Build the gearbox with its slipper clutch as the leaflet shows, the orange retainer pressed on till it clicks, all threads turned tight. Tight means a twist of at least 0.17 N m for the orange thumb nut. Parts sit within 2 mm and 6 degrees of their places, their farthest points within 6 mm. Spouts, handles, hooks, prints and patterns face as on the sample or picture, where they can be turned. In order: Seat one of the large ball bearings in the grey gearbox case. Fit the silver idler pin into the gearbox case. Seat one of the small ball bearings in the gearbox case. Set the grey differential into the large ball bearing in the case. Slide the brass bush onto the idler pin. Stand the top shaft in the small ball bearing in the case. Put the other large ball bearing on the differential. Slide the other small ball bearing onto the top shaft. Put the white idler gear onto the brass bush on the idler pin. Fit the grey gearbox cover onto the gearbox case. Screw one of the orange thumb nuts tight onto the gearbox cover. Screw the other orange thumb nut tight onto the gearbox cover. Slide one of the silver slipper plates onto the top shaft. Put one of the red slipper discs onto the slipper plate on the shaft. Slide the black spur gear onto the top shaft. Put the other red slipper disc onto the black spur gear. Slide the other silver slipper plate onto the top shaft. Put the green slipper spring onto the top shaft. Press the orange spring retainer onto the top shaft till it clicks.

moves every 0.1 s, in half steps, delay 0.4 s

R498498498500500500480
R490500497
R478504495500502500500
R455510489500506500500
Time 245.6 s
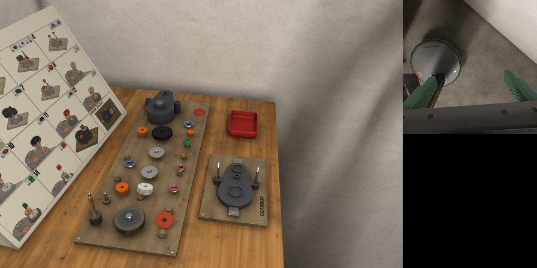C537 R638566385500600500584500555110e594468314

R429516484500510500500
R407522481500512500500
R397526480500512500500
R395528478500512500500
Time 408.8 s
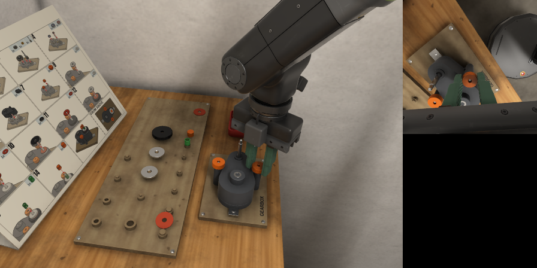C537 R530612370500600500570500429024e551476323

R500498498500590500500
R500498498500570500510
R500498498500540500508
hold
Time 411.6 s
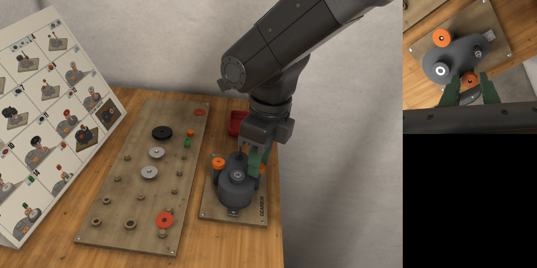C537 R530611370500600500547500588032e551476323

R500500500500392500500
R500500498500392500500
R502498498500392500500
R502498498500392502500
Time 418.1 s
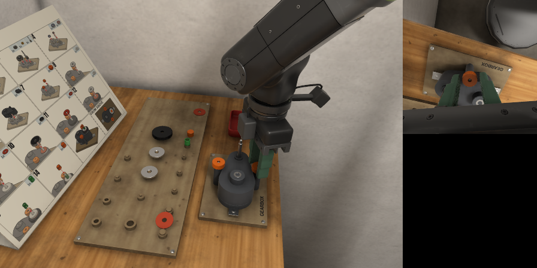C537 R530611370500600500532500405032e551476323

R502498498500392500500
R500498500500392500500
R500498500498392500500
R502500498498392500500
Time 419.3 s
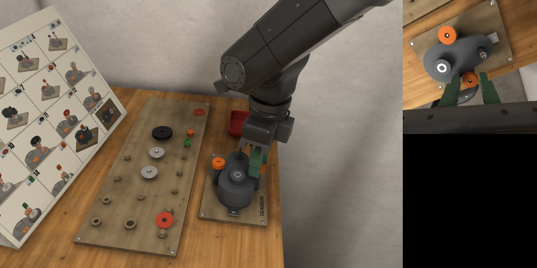C537 R530611370500600500537500593032e551476323

R500500498500392500500
R502498498500392502500
R502498500500392502500
R502500500500392500500
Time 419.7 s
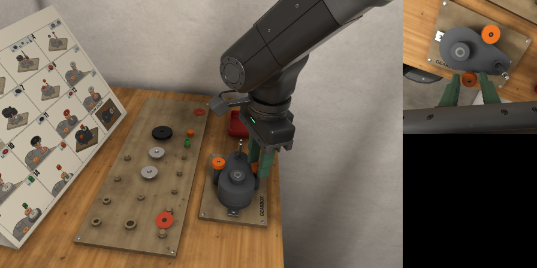C537 R530611370501600500459501591032e551476323

R500500498500392500500
R500498498500396500500
R502498498500410500500
R502498500500430500500
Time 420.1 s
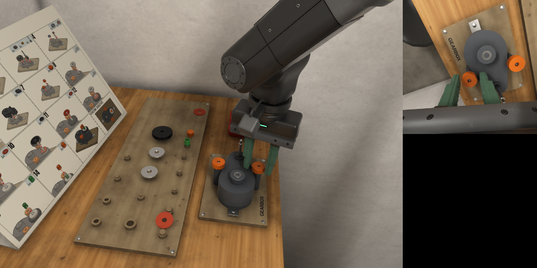C537 R530611370500600500405500533032e551476323

R502500500500460502500
hold
hold
R500498498502502500492
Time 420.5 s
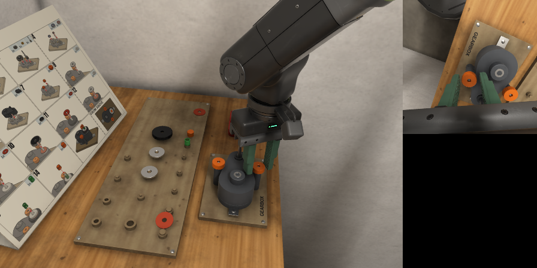C537 R530611370501600500407501462032e551476323

hold
R500498498500500500500
hold
R500500498500500500492
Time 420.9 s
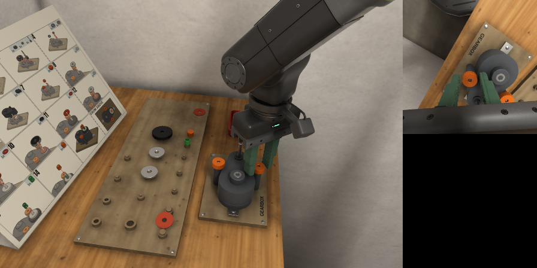C537 R530611370500600500412500452032e551476323

hold
hold
hold
R500500498500528500500
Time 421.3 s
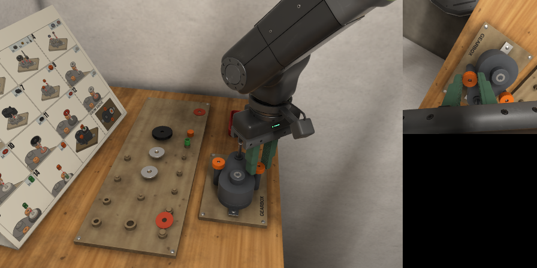C537 R530611370500600500412500452024e551476323

R500500498500558500500
R500500498500584500500
R500500498500602500500
R500500498500610500500
R500500498500612500500
R500500498500612500500
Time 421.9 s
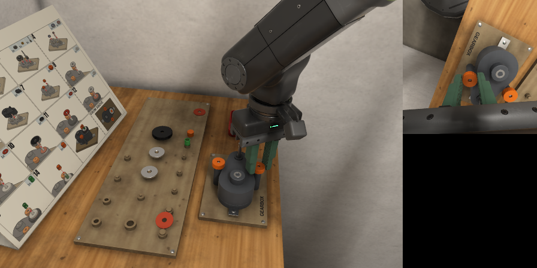C537 R530611370500600500404500471024e551476323

R500500498500612500500
R498498498500612500500
R498498498500612500500
R498498498500612500500
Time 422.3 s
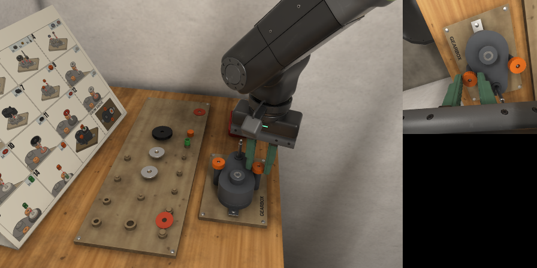C537 R530611370500600500412500547024e551476323

R498498498500612500500
R498498498500610502500
R498498498500610502500
R498498500500612500500
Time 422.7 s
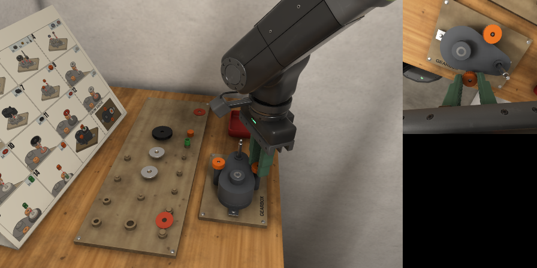C537 R530611370500600500476500597024e551476323

R498498500500612500500
R498498500500612500500
R498498500502612500500
R498498500502612500500
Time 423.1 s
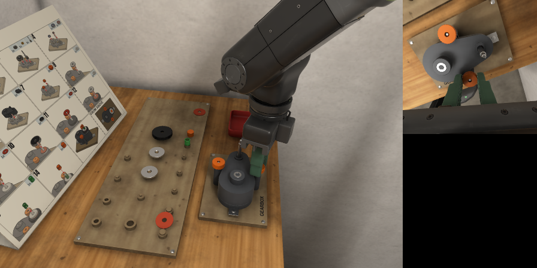C537 R530611370500600500555500584024e551476323

R500498500502608500500
R500498500500592502500
R500498500500574502500
R500498500500556500500
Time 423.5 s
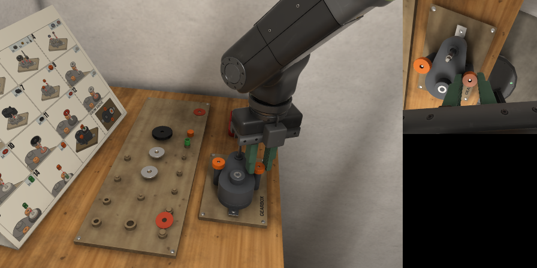C537 R530611370500600500599500515024e551476323

R500498500502546500500
R500498500502542500500
R500498500500540500500
R500498500500540500500
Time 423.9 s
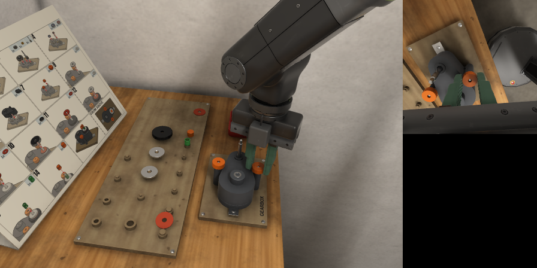C537 R530611370500600499586500449024e551476323

R500498500500538500500
R500498500500530500500
R500500498500494500500
hold
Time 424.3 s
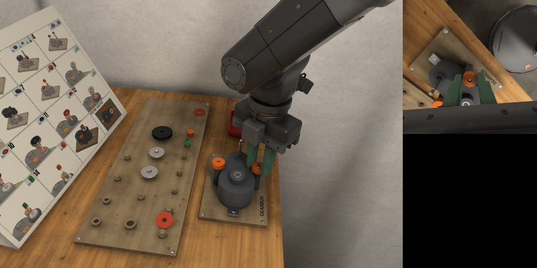C537 R530611370500600500565500424024e551476323

R502500500
hold
hold
R502500500500520500500
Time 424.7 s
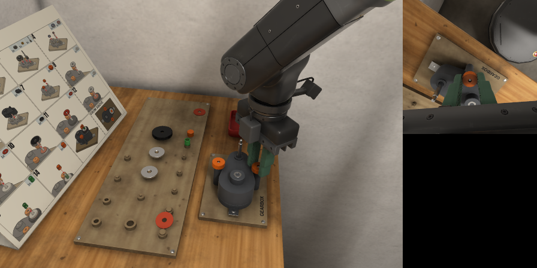C537 R530611370500600500555500417024e551476323

R502500500502540500500
R502500500502548500500
R502500500500550500500
R502500498500550500500
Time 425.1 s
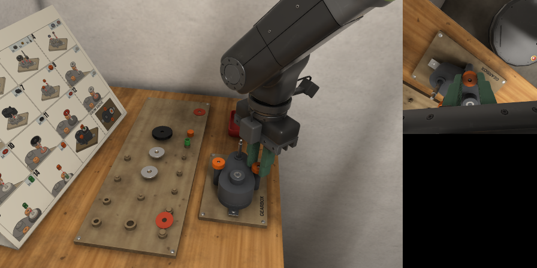C537 R530611370500600500556500417024e551476323

R500498498500550500500
R500498498500548500500
R502498500500548500500
R502498500500550500500
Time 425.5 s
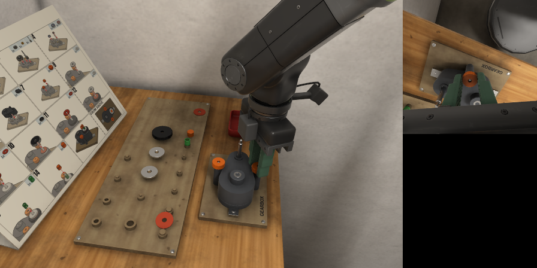C537 R530611370500600500527500404024e551476323

R502498498500546500510
R500500498502530500508
hold
hold
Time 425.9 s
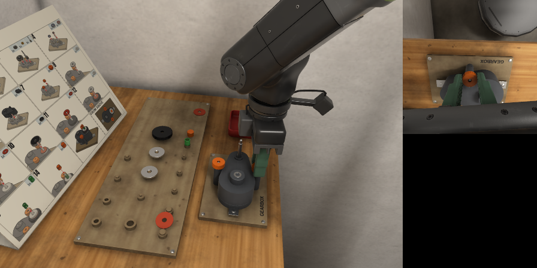C537 R530611370500600500492500400024e551476323

R502496500
R502486500
R502472500500500500514
R502456498500498500500
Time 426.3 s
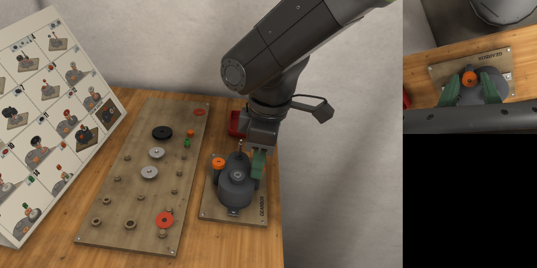C537 R530612370500600500470500405034e551476323

R498446498500494500500
R486452501500482500500
R474466502500470500500
R466480504500464500500
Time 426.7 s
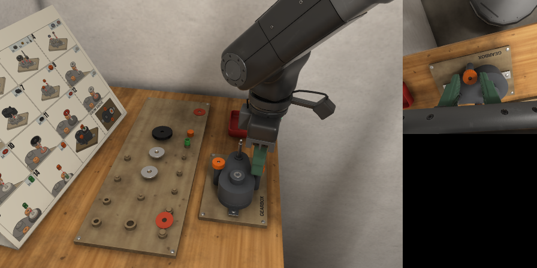C537 R530609370500600500470500405032e553475321

R460488506500464500500
R458494506500464500500
R458496506500464500500
R456498505500464502500
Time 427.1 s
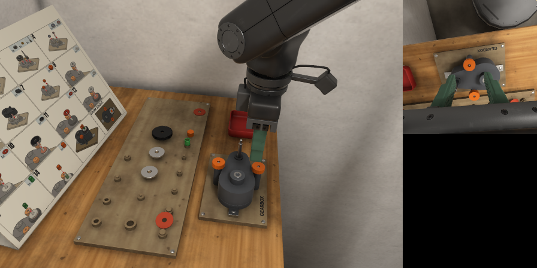C537 R527599370500600500482500402046e557472316

R458500506498464502500
R458502506500462500500
R456502505500464500500
R456504503500464500500
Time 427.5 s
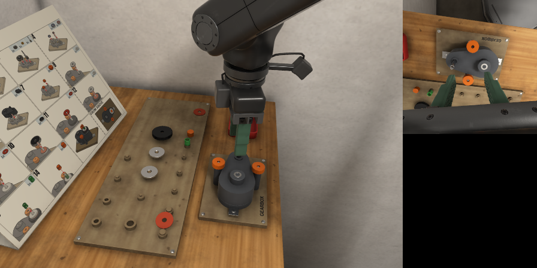C537 R517597372500600501513500401046e552474317

R458506506500464500500
R460506506500464502500
R458506506500464502500
R460508504500464500500
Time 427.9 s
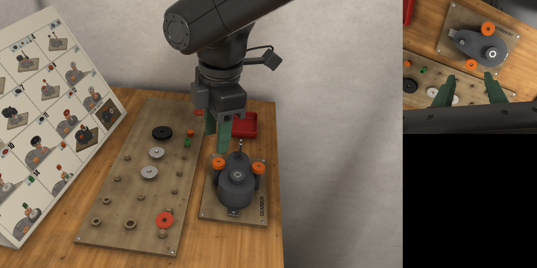C537 R508598373500600500537500407046e547476318

R460510506500464500500
R460512506500464500500
R460512506500464502500
R462514504500464502500
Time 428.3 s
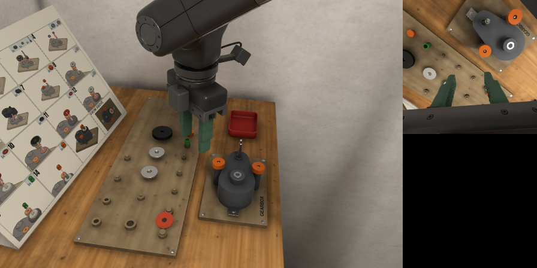C537 R499599375500600500561500421046e541479321

R462516504500464500500
R462520504502464500500
R466524504500462500500
R470528504500462502500
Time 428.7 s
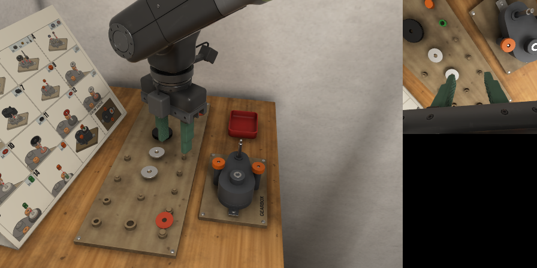C537 R489602376500600500580500440046e535483323

R476532505500466502500
R486538501500476500500
R496540500500486500500
R502534500500492500500
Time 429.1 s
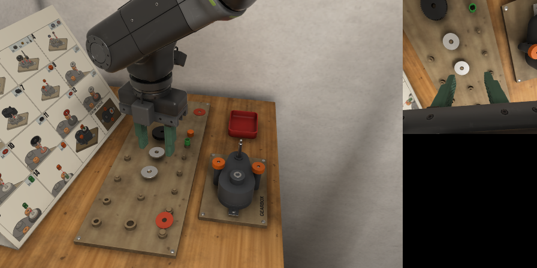C537 R481607377501600500594499465046e528488325

R502522500
R502510498
hold
hold
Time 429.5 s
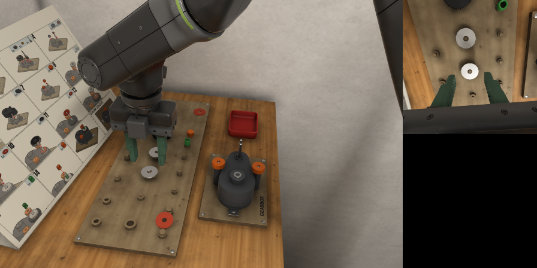C537 R477615378500600500599499484046e523493328

hold
R502508500
R502518500
R502518498500500502500
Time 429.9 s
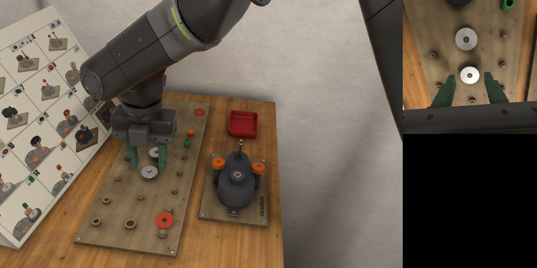C537 R477618378500600500599500485046e521495329

R502512498
R502506498
hold
hold
R502498500502500500478
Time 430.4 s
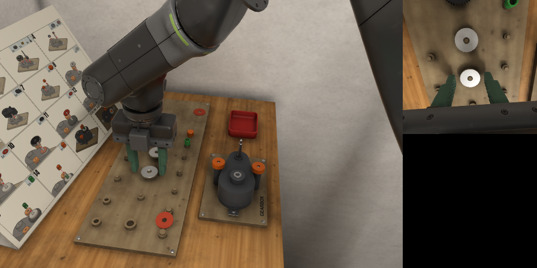C537 R477621378500600500599500485046e520496330

hold
R502498498500500500500
hold
hold
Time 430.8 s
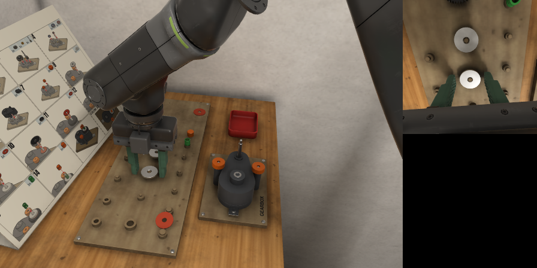C537 R477622378500600500599500485046e520497330

hold
hold
hold
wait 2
R502496500
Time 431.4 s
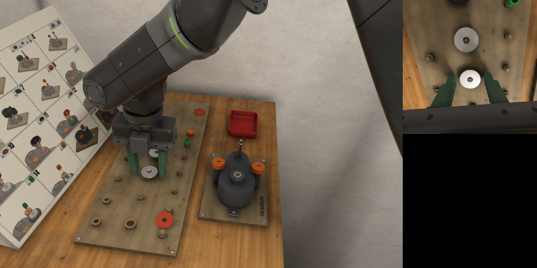C537 R477622378500600500599500485046e520496330

R502488500
R504474500
R512454499
R522436499
R546430501
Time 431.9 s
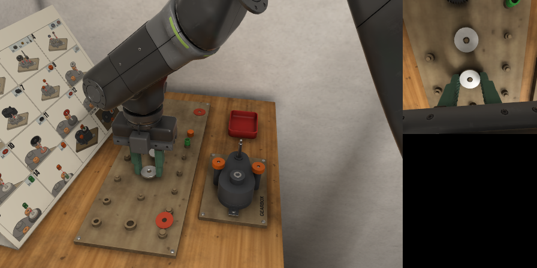C537 R477622378500600500599500485033e520496330

R568434504
R584444505
R590454503
R596466504
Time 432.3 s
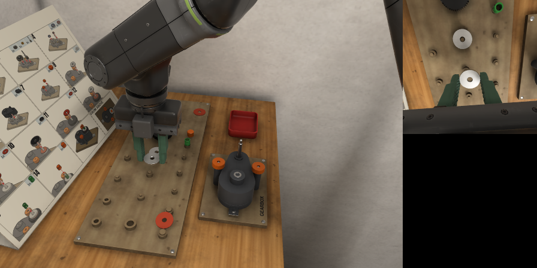C537 R480611378499600500599501485033e525491327

R598474504
R592484503
R584492503
R568502502
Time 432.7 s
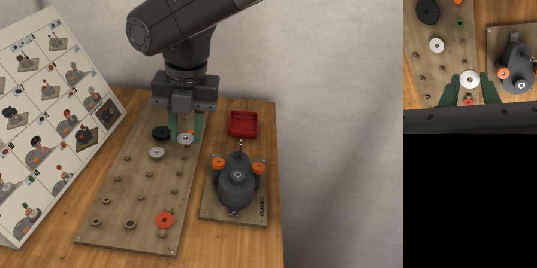C537 R498600379499600500599501485033e539481323

R550508501
R528512502
R512514501
R502510498
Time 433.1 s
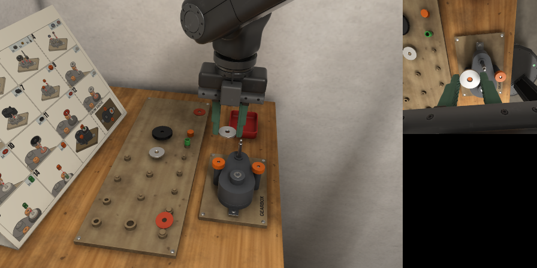C537 R517597380499600500599501485033e550476321

R500502498
hold
hold
R500500498
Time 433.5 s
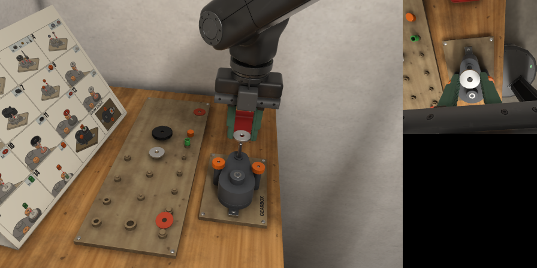C537 R522600380500600500599500485033e552475322

R500502498
R502506498
R502508498
R502510498
R500514498
R500516500
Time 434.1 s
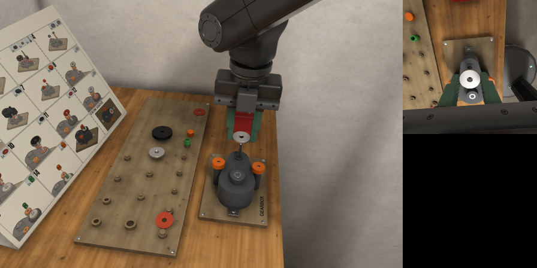C537 R522601380500600500599500485033e552476323

R502518500
R502518498
R502518498
R502520498
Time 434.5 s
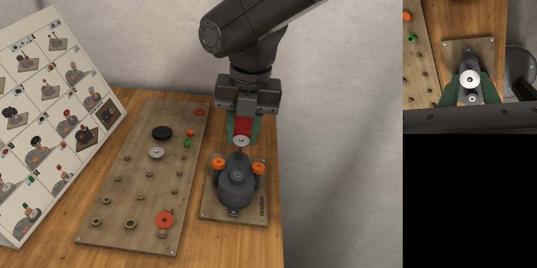C537 R522604380500600500599500485033e550477324

R502520498
R500516498
R500514498
R502510498
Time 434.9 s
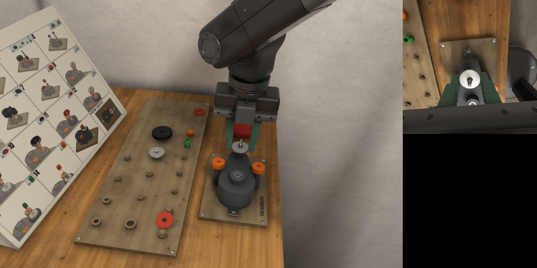C537 R522607380500600500599500485033e549478326

R502506500
hold
hold
R502498498
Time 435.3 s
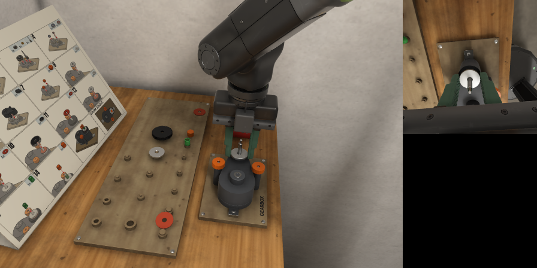C537 R522612380500600500599500485033e547480328

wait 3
R500498498500500500510
R500498498500500500508
hold
R502500500
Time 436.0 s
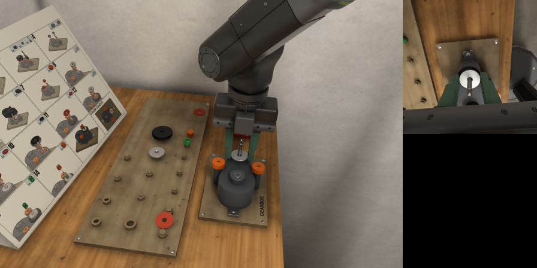C537 R522612380500600500599500485033e547480329

hold
hold
R502494498
R500482498
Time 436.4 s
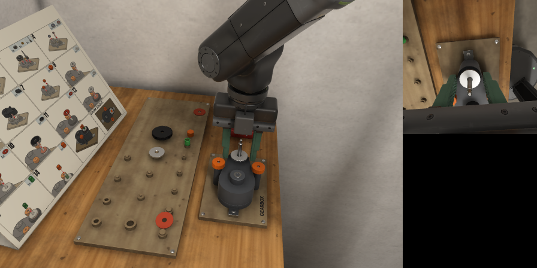C537 R522612380500600500599500485043e546480329

R500466498
R502446498
R500440502500500500503
R497450514
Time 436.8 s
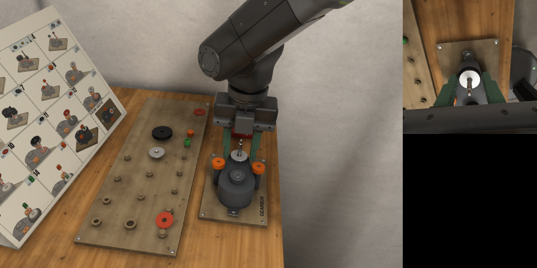C537 R522612380500600500599500485041e547480329

R490468535
R478484563
R471496584
R468506598
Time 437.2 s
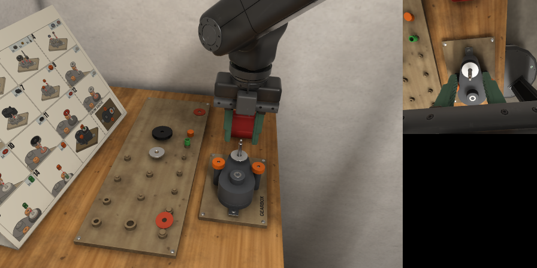C537 R522601380500600500599501485041e551476323

R466514600
R466520600
R466524598
R468532596
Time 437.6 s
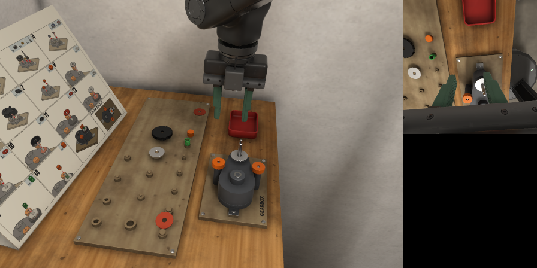C537 R517598395500600500599500485044e549479329

R469540592
R473548583
R478554567
R485554543
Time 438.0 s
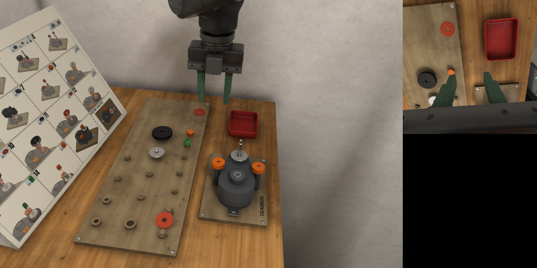C537 R509603418500600500599500485044e542491345

R493546524
R498532508
R500520500
hold
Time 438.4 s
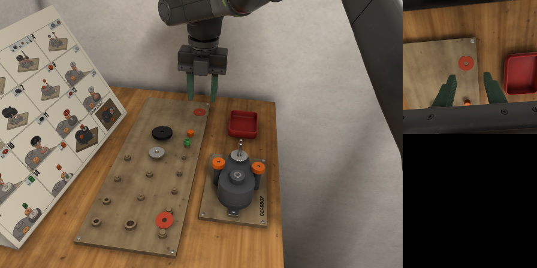C537 R504614434500600500599500485044e535508359

hold
hold
R500508498
R500516498
